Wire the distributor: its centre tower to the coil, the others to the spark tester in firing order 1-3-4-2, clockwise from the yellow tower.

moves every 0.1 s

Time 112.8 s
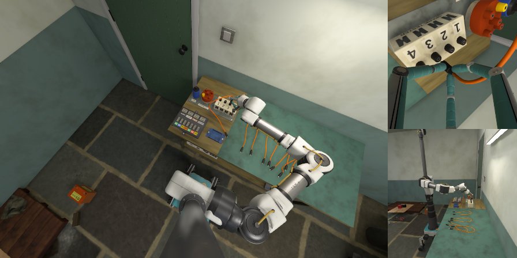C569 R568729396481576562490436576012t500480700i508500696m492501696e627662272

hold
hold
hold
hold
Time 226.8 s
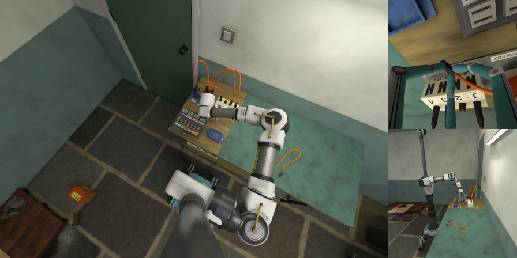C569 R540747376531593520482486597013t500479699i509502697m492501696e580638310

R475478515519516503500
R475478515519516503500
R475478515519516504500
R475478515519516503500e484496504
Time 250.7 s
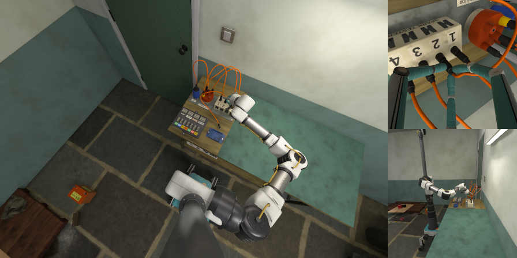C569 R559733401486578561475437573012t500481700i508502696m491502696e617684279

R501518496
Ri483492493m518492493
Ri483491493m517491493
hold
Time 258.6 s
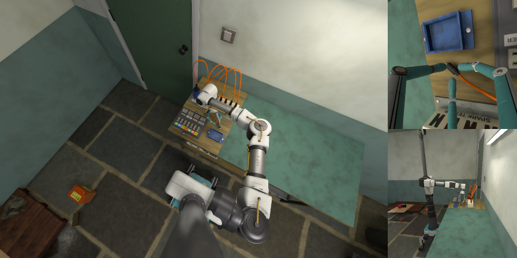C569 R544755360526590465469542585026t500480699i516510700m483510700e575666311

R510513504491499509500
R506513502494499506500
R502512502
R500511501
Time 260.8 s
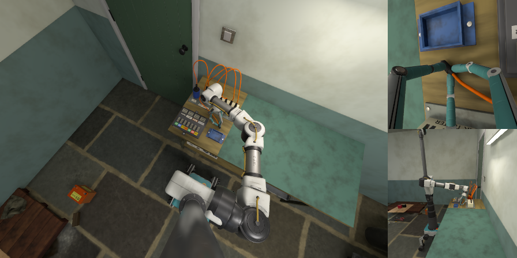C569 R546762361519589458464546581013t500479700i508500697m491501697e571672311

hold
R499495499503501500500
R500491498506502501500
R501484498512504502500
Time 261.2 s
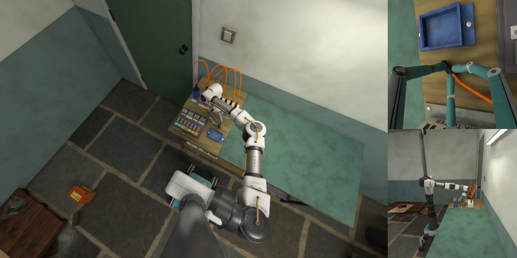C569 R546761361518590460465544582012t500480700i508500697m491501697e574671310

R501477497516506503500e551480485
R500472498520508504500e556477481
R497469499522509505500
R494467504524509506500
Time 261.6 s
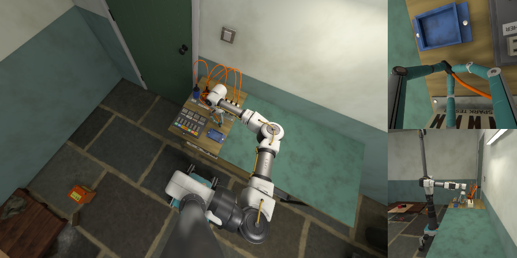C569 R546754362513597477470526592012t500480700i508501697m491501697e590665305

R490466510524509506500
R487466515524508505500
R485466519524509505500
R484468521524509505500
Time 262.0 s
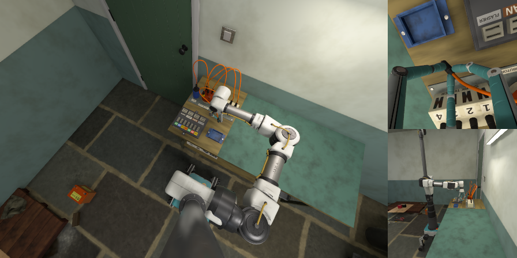C569 R542743368506600503478498598012t500480700i508501697m491501697e600660300

R484468521524509505500
R484468521524508505500
R484468521524508505500
R484469522525508505500e509500493
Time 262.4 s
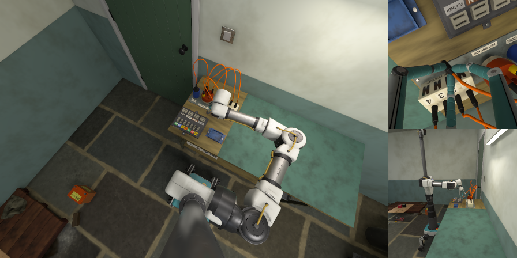C569 R538735375503597525487475596012t500480700i508501697m491501697e605659297

R484469522525509505500
R484470522525509504500
R483471523524508504500
R484475528520507504500
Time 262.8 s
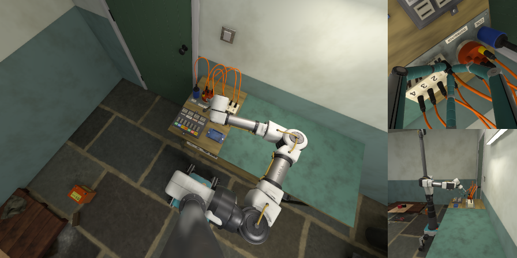C569 R533723386502585553499447585012t500480700i508501697m491501697e606660296

R485480534516505503500
R488489541511504502500
R491497543e480505513
R494507537e481506512
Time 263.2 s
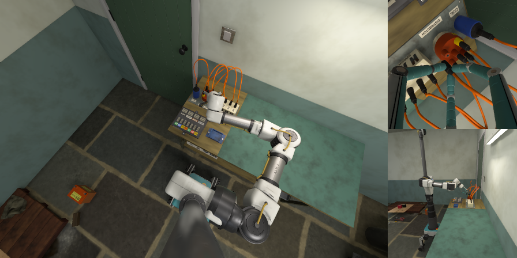C569 R529718398503577564505436576012t500480700i508501697m491501697e601663299

R496512529e486506508
R498514518501500500500e492507504
R498512510
R499508504
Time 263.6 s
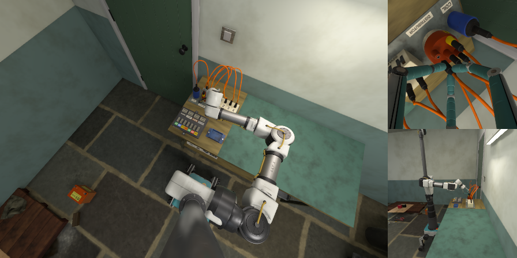C569 R528722406503576565505435576012t500480700i508501697m491501697e597665301

hold
hold
hold
hold
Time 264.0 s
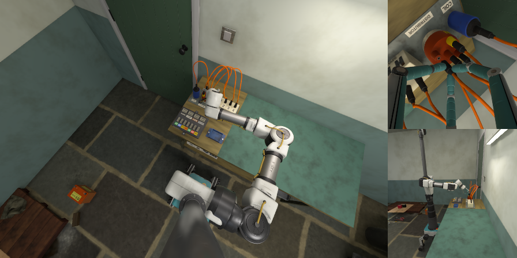C569 R528724406503576565505435576012t500480700i508501697m491501697e597665301

R498502500
R498505500499500499500
R498508500
R498508499
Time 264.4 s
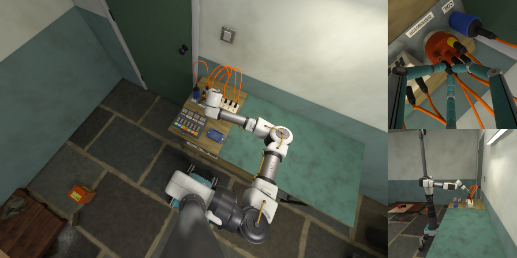C569 R528725407503576565505435576012t500480700i508501697m491501697e596666302

R498506499
hold
hold
hold
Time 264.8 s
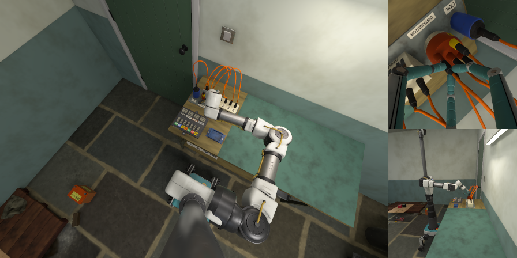C569 R528727406503576565505435576012t500480700i508501697m491501697e596667302

hold
hold
R498500500
hold
hold
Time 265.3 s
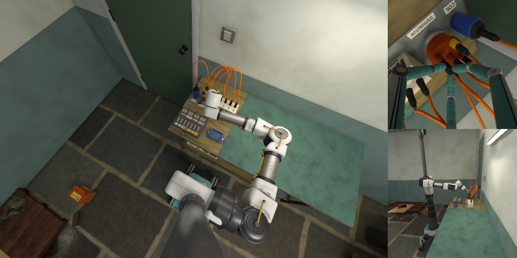C569 R528727407504576565505435576012t500480700i508501697m491502698e596667302

R499504498
R499508497
R499513496
R499515496
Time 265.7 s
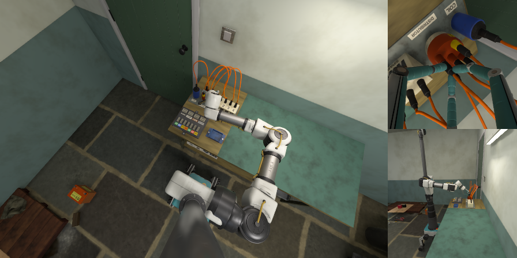C569 R528728406503576565505435576012t500481699i508503697m491504698e596668302

R499518496
R499519497
R500518498i481492493m517491493
Ri481492493m518490493
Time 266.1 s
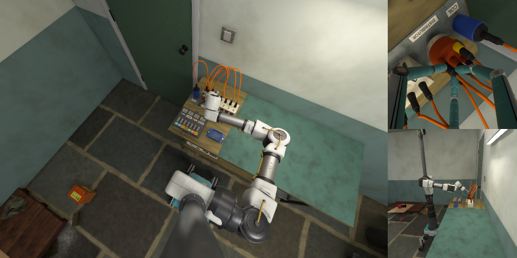C569 R528730407503575566505434575015t500482699i509507698m493510697e597670302

hold
R501514499
hold
hold
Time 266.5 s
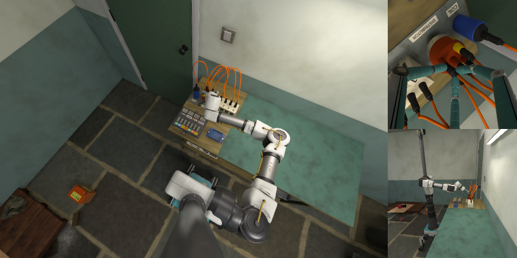C569 R528730407503575566505434575017t500482699i509509698m493511697e597671302

R503516497
R505518496
R506519496
R505518497
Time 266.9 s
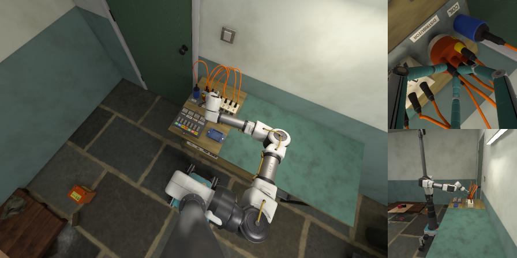C569 R529731406503575566505433574019t500482699i510511698m493512697e598671302

hold
hold
R501513497497500499500
hold
hold
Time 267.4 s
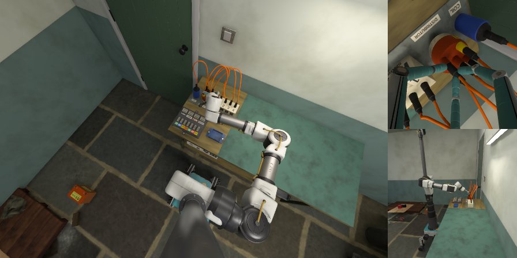C569 R529731406503575567504433574020t500482699i509512698m492513698e598672301

R500512500
R499510501
R499506503e497495503
R498501503
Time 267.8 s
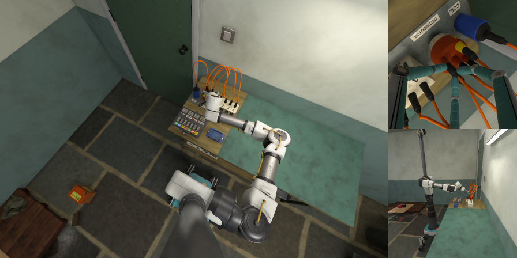C569 R529731407503575566504434575017t500482699i508510698m492511698e597671302

R498495504
R497490504
R498491503
hold
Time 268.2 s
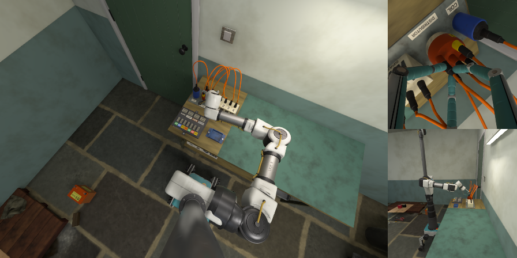C569 R528729407504576564504435576012t500480700i508502697m491503698e596668302

Rt500502499i482496493m520495492
R498495499t500504499
Ri482498494
hold
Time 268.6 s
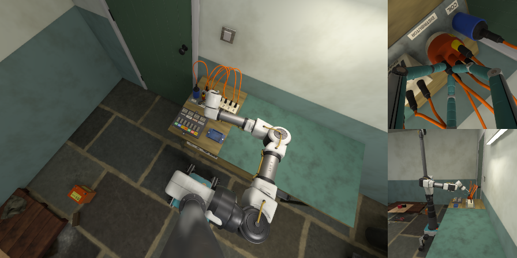C569 R528729406504577564504436576012t500480700i508501698m491503698e596668301

R498496499t500501500i511510502m491508502
Ri513512502m489510502
Ri514512502m488511502
Rt500502499i505502501m495503501
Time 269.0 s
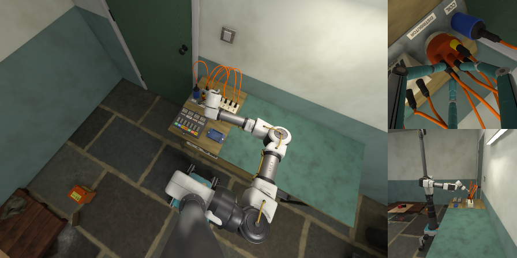C569 R528728407503576565504435576030t500480700i519512699m482512699e596668302

R499501498t500502499i498498500m501499500
R499500496m503497500
R498497492t500502500
R498494486t500500501i499499500
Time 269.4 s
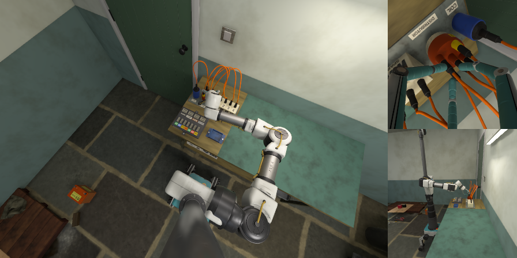C569 R528728405504576565504435576026t500482699i517510700m483510700e596668301

R498489480
R498482475t500499500
R498476471e514487493
R499471468499500500500e516482492
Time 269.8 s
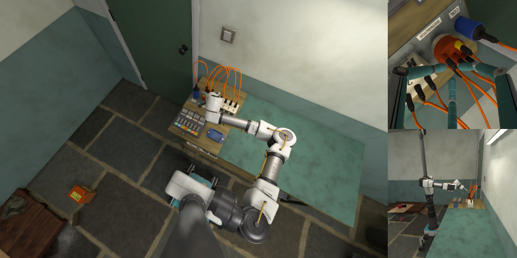C569 R528722398503576565504435576026t500481699i517510699m483510700e600666299

R501472463497501500500
R505478457495502500500
R509488449492503501500
R512497444490503501500
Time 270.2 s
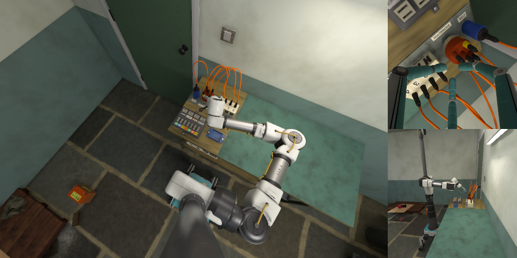C569 R529716386504579562506438578026t500481699i517510699m483510700e606661296

R515502440489504501500e525495480
R515506437489504500500e525495479
R515506439489504500500
R514507441489503500500
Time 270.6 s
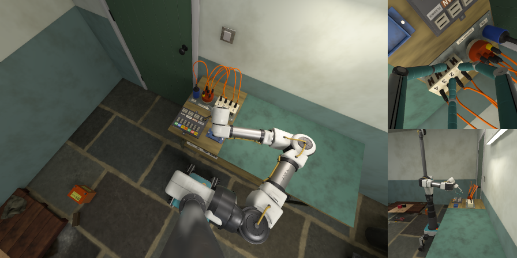C569 R535719364505586551510449585026t500481699i517510699m483510700e613660290

R512506450491503500500
R509505461492502500500
R505503474495502500500
hold
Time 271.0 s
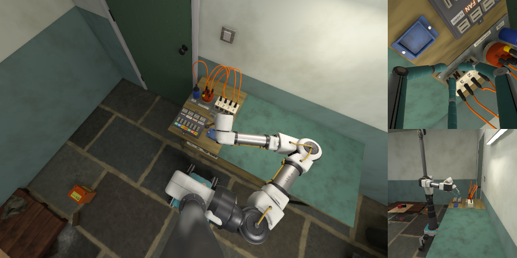C569 R538720351506589544512455589026t500481699i517510699m483510700e618660285

R500500494
hold
hold
hold
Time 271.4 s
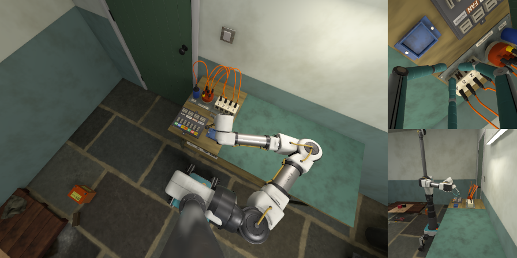C569 R538721350506590544513456589026t500481699i517510699m483510700e618660285

hold
R498499500
hold
hold
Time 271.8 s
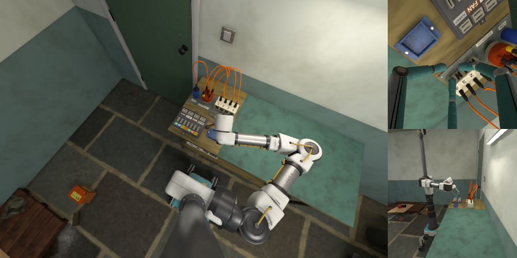C569 R538721351506590544513456589026t500481699i517510699m483510700e618660285

done
